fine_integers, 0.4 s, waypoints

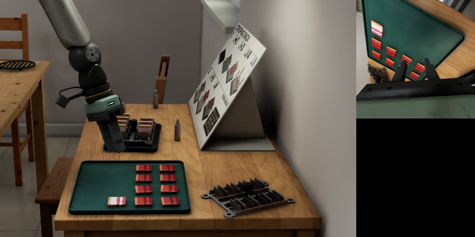R 528 -87 76, 31 -18 -93, -46 83 -31, 41. Base. Camera 600 -1338 564, 6 95 -31, 100 -5 2
52834,-8699,7608,-7521,27601,-3754,4059,0,0,0

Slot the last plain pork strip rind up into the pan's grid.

52536,-20745,5456,-2771,25596,-1791,4059,24,-1,0
